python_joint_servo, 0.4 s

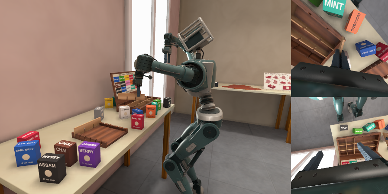R joints 155 46 -110 111 -39 102 -118, 298 -187 400, 0 0 -100, 0 100 0, 110. L joints 108 46 -103 114 -81 84 -91, 416 175 157, 3 0 -100, -39 92 -1, 4. Torso joints 348. Base. Camera -45 1246 405, 34 -91 -22, -93 -36 2
right.servo_j([2.710, 0.799, -1.924, 1.931, -0.684, 1.785, -2.055])
right.gripper.move(0.110)
left.servo_j([1.878, 0.806, -1.800, 1.988, -1.406, 1.474, -1.594])
left.gripper.move(0.004)
torso.move(0.348)
base.move(0.000, 0.000, 0.000)

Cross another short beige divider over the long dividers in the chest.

right.servo_j([2.712, 0.798, -1.922, 1.925, -0.682, 1.789, -2.056])
left.servo_j([1.837, 0.491, -1.758, 1.834, -1.398, 1.439, -1.709])
left.gripper.move(0.000)
torso.move(0.346)
